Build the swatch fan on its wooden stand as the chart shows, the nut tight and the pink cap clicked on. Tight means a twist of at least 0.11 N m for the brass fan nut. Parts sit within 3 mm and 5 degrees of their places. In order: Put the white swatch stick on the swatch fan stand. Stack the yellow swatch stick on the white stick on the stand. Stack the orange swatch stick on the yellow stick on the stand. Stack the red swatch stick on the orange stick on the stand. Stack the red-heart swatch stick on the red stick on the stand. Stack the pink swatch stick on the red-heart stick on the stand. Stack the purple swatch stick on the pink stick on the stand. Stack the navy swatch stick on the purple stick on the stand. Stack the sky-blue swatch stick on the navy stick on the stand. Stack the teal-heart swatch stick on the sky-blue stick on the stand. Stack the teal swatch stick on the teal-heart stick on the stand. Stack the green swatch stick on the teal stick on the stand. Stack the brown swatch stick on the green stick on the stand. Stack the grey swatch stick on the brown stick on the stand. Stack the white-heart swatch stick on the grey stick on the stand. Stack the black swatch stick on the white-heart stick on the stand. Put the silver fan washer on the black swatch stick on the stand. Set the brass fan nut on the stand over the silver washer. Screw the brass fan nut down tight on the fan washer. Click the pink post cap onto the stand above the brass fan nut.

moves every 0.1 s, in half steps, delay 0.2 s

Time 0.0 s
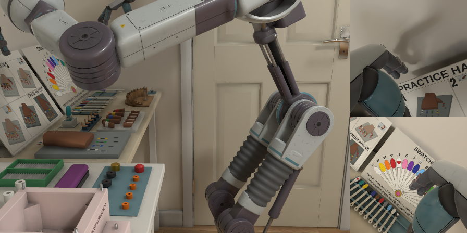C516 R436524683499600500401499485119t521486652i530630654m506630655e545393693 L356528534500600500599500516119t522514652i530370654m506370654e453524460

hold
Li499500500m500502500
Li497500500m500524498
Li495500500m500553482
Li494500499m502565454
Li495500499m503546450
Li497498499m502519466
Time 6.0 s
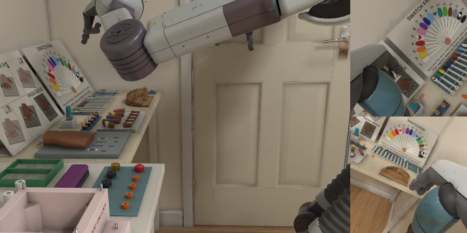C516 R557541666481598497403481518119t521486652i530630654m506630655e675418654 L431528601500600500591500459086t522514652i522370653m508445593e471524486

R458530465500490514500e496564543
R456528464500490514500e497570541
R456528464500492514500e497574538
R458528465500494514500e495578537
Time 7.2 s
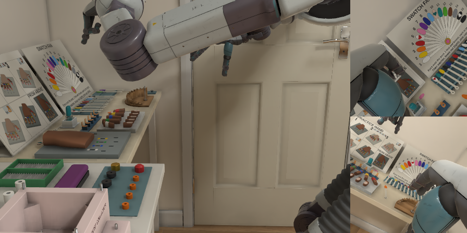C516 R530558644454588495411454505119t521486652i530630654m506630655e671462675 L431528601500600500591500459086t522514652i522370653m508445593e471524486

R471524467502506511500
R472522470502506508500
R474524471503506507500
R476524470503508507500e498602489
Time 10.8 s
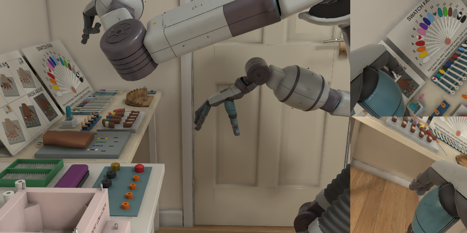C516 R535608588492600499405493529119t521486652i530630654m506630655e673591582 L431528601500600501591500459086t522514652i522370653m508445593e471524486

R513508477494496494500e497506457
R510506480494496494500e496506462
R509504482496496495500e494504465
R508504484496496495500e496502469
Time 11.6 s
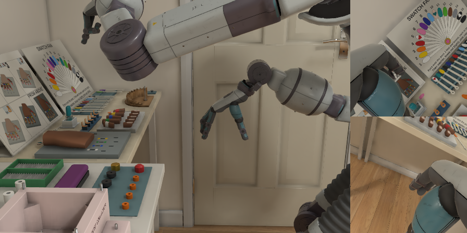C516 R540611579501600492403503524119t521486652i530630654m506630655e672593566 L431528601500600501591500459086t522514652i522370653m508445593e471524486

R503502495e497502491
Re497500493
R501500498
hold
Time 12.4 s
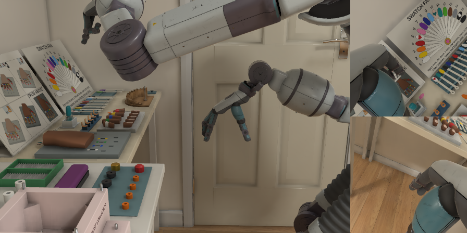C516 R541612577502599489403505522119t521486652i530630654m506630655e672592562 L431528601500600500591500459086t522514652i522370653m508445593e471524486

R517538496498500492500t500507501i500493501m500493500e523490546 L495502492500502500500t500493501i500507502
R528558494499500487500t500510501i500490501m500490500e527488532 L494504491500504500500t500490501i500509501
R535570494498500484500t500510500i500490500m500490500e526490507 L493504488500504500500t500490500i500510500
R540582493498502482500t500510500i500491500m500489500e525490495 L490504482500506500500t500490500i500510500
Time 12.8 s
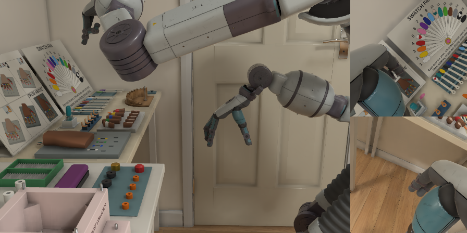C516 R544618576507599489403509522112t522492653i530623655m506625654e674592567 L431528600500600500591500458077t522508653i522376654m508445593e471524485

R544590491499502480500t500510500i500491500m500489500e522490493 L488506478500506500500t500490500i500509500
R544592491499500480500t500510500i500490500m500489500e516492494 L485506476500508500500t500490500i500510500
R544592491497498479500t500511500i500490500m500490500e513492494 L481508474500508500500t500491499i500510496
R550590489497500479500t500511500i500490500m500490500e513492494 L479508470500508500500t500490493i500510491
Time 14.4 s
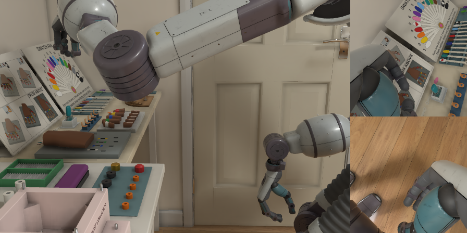C516 R595685564560578485424562517036t521530653i530586654m506586654e689584564 L409540565500600499567500426005t524460634i527426635m508446593e473528450

L465540444501524498500t500501500i500501500m501500500
R500500500 L467542448500524500500t500498501m500500501
L470542454502524501500
L472542458500522500500t501494498i501505498m500500498
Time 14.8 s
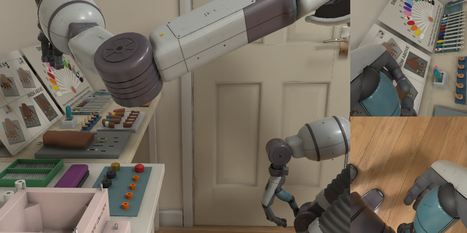C516 R597687564562577485424563517037t521529653i530587655m506587654e689584563 L402548554500600500554500416002t524460632i527429634m509446592e475529443

L476542463500522500500t500498500i500499500m500501500
L481540471500520500500t500498501m500500501
L483540475500518500500m500500501
L485536476500516500500
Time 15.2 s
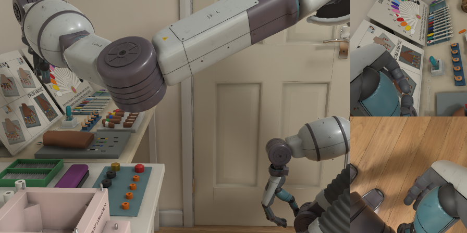C516 R597687564562577485424563517037t521529653i530587655m506587654e689584563 L397557545500600500539500408000t525457633i527429634m509446592e477530438

L486534477500516500500
L489530481500514500500
L489528483500512500500t500500499
L488524485500510500500
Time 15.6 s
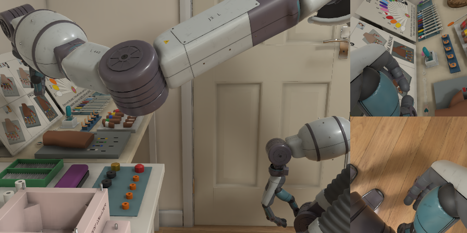C516 R597687564562577485424563517037t521529653i530587655m506587654e689584563 L393565539500600500526500403000t524457634i527427635m509446593e478533438

L492522487500510500500
L493518488500508500500
L495516490498506499500
L496508495498504499500
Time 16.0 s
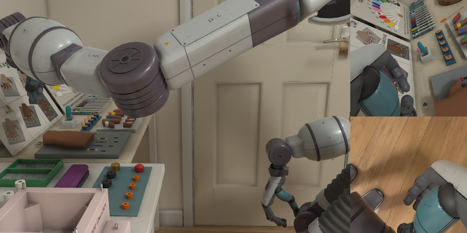C516 R597687564562577485424563517037t521529653i530587655m506587654e689584563 L392570537500600500519501402000t524456633i527427635m509446593e478533439

L498504499
hold
hold
hold
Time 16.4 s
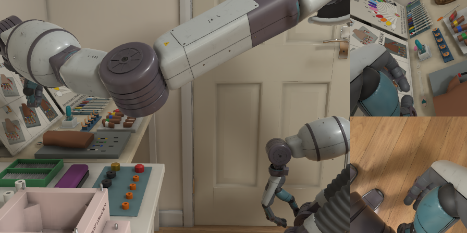C516 R597687564562577485424563517037t521529653i530587655m506587654e689584563 L391571536500600500517500401000t524456633i527427635m509446593e478533440

B501498500
B502495499
B503492498
B505488496
B507484496
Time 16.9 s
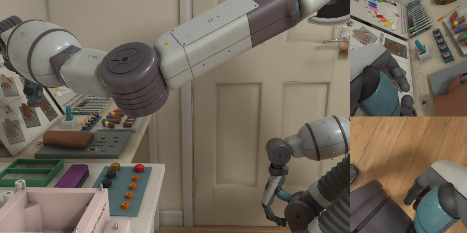C516 R597687565562577485424563517037t521529653i530587655m506587654e689584564 L391571537500600500517500401000t524456633i527427635m509446593e478533441

B508481495
B509478494
B510476493
B511473493
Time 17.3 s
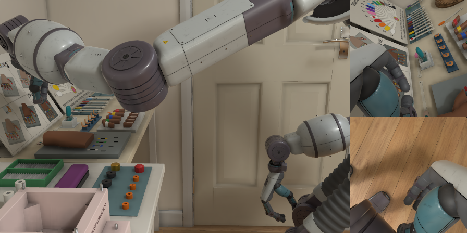C516 R598687573561577484425563518037t521529653i530587655m506587654e690584570 L392571548500600500515500401000t524456633i527427635m509446593e477533449

B512470493
B513468492
B514466491
B515465491
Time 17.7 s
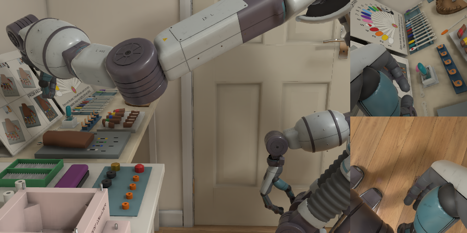C516 R601687589561577483425563520037t521529653i530587655m506587654e692584585 L394571569500600500513500401000t524456633i527427635m509446593e477533470

B516463491
B516462490
B516461489
B516461489
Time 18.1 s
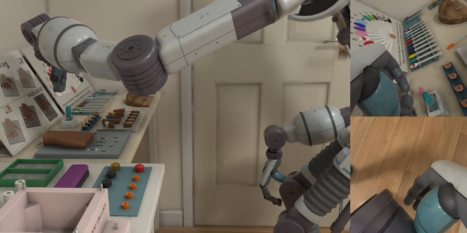C516 R603687604560577481426563521037t521529653i530587655m506587654e694584596 L396571589500600500511500401000t524456633i527427635m509446593e476533485

B516461490
B516461490
B516461490
B515462490
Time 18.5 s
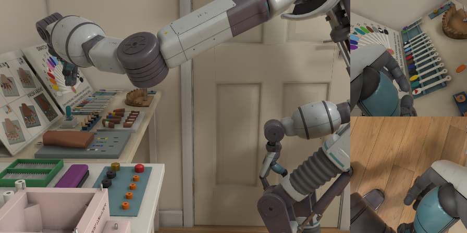C516 R607687623560577479426563524037t521529653i530587655m506587654e698584612 L399571615500600500507500400000t524456633i527427635m509446593e476533508

B515464491
B515465491
B514467491
B513469492
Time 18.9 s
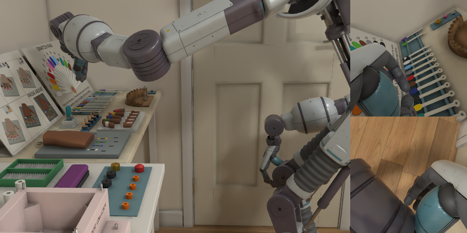C516 R612687641559577477427563526037t521529653i530587655m506587654e702584627 L403571639500600500504500400000t524456633i527427635m509446593e477533530

B512471493
B511473493
B509476493
B508480494
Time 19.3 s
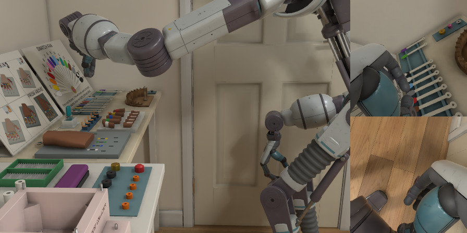C516 R615687655559577476428563528037t521529653i530587655m506587654e705584640 L407571658500600500502500400000t524456633i527427635m509446593e478533549

B507483496
B506486497
B505489497
B504492498
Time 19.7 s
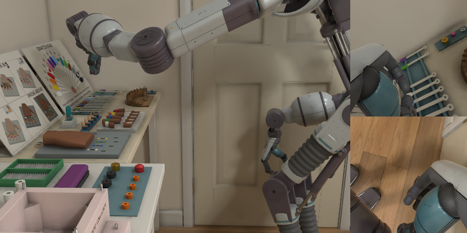C516 R618687665558577475428563529037t521529653i530587655m506587654e708584648 L410571671500600500500500400000t524456633i527427635m509446593e480533561

hold
hold
hold
hold
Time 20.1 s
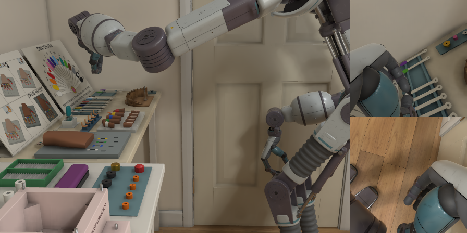C516 R619687668558577475428563529037t521529653i530587655m506587654e709584652 L411571675500600500500500400000t524456633i527427635m509446593e480533566

hold
hold
hold
hold
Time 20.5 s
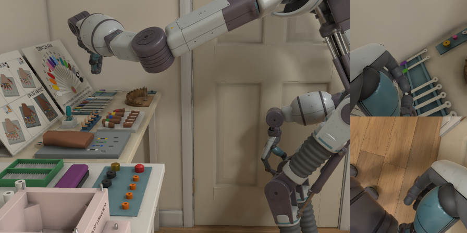C516 R619687667558577475428563529037t521529653i530587655m506587654e709584652 L411571675500600500500500400000t524456633i527427635m509446593e480533565

hold
L501508510
L502520523503500499500
L503532533
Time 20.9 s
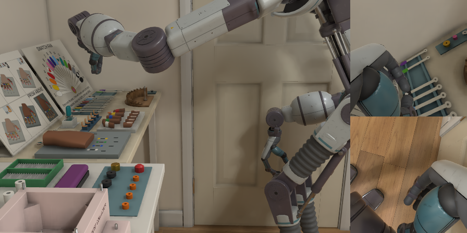C516 R619687667558577475428563529037t521529653i530587655m506587654e709584652 L411571675500600500500500400000t524456633i527427635m509446593e480533565

L502542537504500501500
L502554537
L501564532
L501562524502498501500
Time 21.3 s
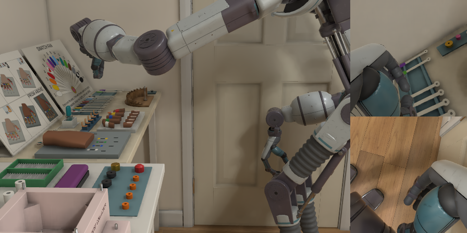C516 R619687668558577475428563529037t521529653i530587655m506587654e709584652 L411579682501600502500502400000t524456633i527427635m509446593e481536571

L501554517
L501540510
L502530508
hold
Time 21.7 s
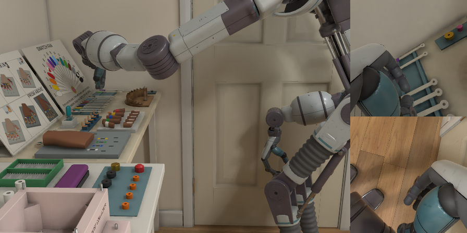C516 R619687668558577475428563529037t521529653i530587655m506587654e709584652 L411592687500600503501503400000t524456633i527427635m509446593e483541576

L500506500
hold
hold
hold
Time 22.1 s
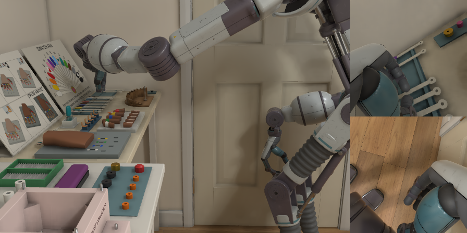C516 R619687668558577475428563529037t521529653i530587655m506587654e709584652 L411595688500600503501503400000t524456633i527427635m509446593e484542578

L499502504502500501500
L500506507503500499500
L502508508503500499500
L500506507504500501500
L502508508504498501500
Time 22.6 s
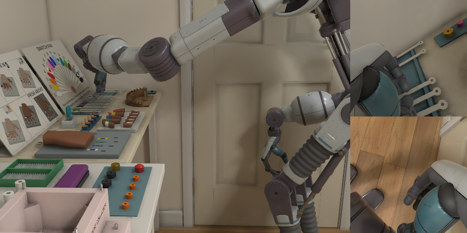C516 R619687668558577475428563529037t521529653i530587655m506587654e709584652 L411596689500600504501504400000t524456633i527427635m509446593e485543579

L502508508504498501500
L502508508
L499506504
L499506502
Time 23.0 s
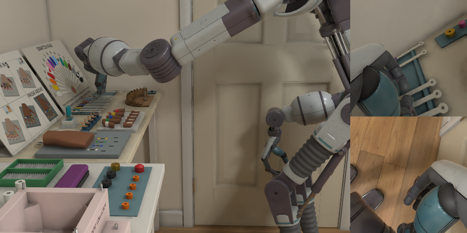C516 R619687667558577475428563529037t521529653i530587655m506587654e709584652 L412597690500600507501507400000t524456633i527427635m509446593e485544579

L500506500
L500506500
L500506500
L500504500
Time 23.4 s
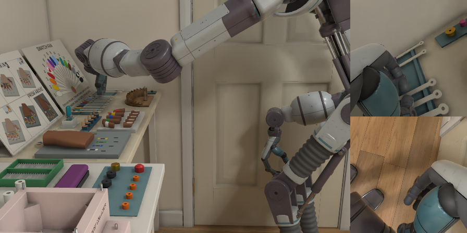C516 R619687668558577475428563529037t521529653i530587655m506587654e709584652 L412598691500600507501507400000t524456633i527427635m509446593e486545579

L500506500
L500506500
hold
L500504500
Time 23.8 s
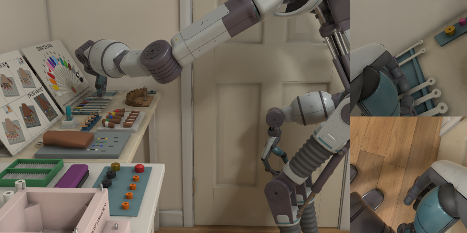C516 R619687668558577475428563529037t521529653i530587655m506587654e709584652 L411599691500600507501507400000t524456633i527427635m509446593e486545580

L500506500
L501506498
L500504500
L500504500
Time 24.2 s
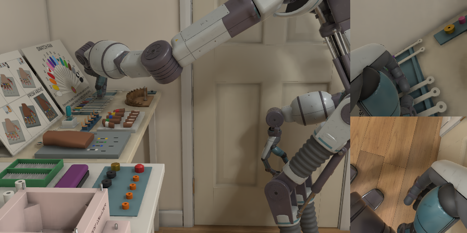C516 R619687668558577475428563529037t521529653i530587655m506587654e709584652 L412601691500600507501507400000t524456633i527427635m509446593e486546580

L500506500
hold
L500500500t500501501
hold
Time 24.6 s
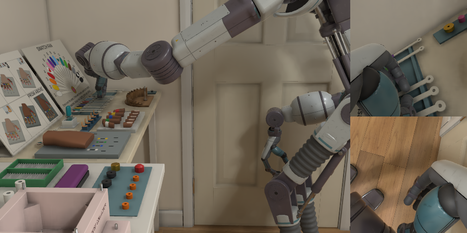C516 R619687667558577475428563529037t521529653i530587655m506587654e709584652 L412601691500600507501507400000t524456633i527427635m509446593e486546580

hold
hold
Lt499501501
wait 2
L500498500
L499494497
L499496490497500501500
L499500483493500500500
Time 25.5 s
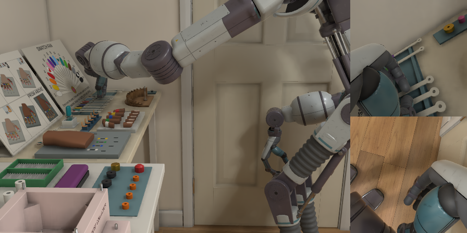C516 R619687668558577475428563529037t521529653i530587655m506587654e709584652 L412601691500600507501507400000t524457634i527427635m509446593e486546580

L500504486494498498500t501500500
L499506494
L500508500
hold
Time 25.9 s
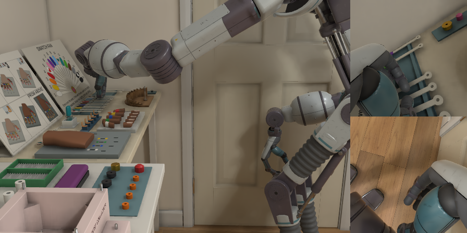C516 R619687667558577475428563529037t521529653i530587655m506587654e709584652 L411601688500600504502504400001t524457634i527427635m509446593e486545578

L500502500
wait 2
Lt500499500i500501501
Lt499495500i500504501
Lt500495500i501505500
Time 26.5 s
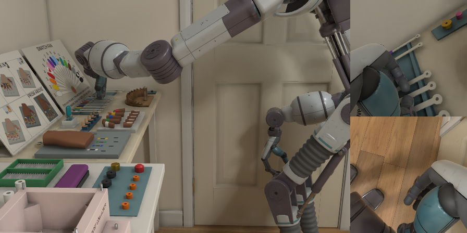C516 R619687668558577475428563529037t521529653i530587655m506587654e709584652 L411602688500600504502504400000t524457633i527427635m509446593e486545579

Lt500496500i501505500
Lt500500499i500501499
Lt500499498i500502498m500500497
Lm500500496
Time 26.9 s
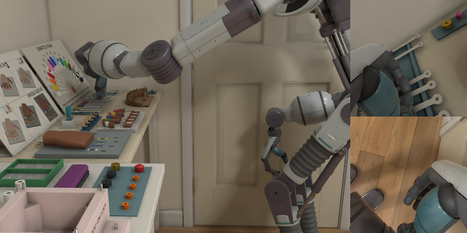C516 R619687668558577475428563529037t521529653i530587655m506587654e709584652 L411602688500600504502504400000t524454634i527430636m509446593e486545579

Lt501497499i501503499m500500496
Lm500500496
hold
L500490500
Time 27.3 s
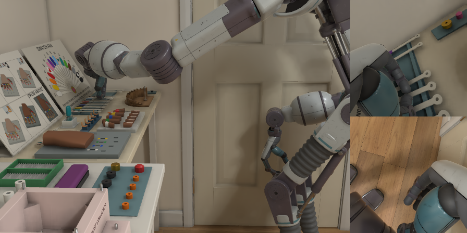C516 R619687668558577475428563529037t521529653i530587655m506587654e709584652 L411602688500600504502504400000t524454633i527430635m509446589e486545579

L502476501
L507458497500498500500
L513446492500492500500
L523432484500484500500
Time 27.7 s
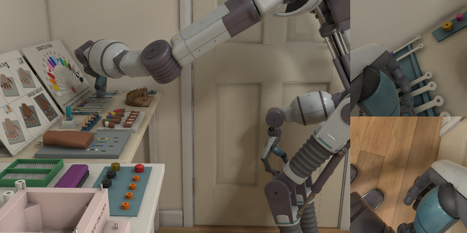C516 R619687668558577475428563529037t521529653i530587655m506587654e709584652 L411599688500600504502504400000t524454634i528431636m509446586e486545578

L535424480500478500500
L542424475499472502500
L546434473499466502500
L545458475500464500500
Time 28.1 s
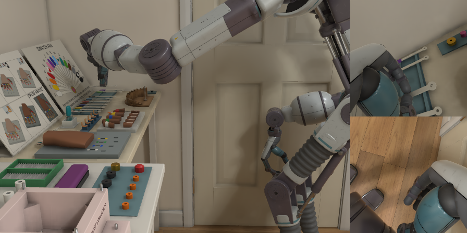C516 R619687668558577475428563529037t521529653i530587655m506587654e709584652 L416585685499600504513504401000t524454634i528431636m509446586e485543568

L540478479498462499500
L538492479498462499500
L536496481500464500500e513508465
L536498481500464500500
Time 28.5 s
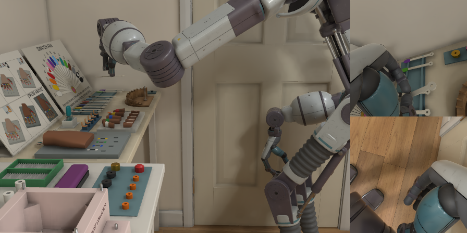C516 R619687667558577475428563529037t521529653i530587655m506587654e709584652 L426575680497600502539503408000t524454634i528431636m509446586e487544555

L538498479497462501500
L536498481497462501500
L536500481497462501500
L536498481497462501500
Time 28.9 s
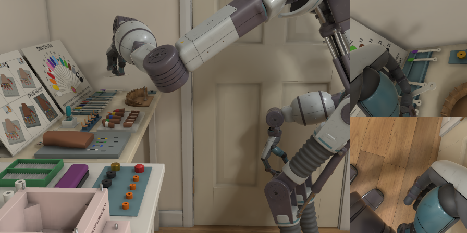C516 R619687667558577475428563529037t521529653i530587655m506587654e709584652 L434574675497600501563503423000t524454634i528431636m509446586e491546549

L536500481497464501500
L535498482497464501500
L536500481497462498500
L536500481496462499500
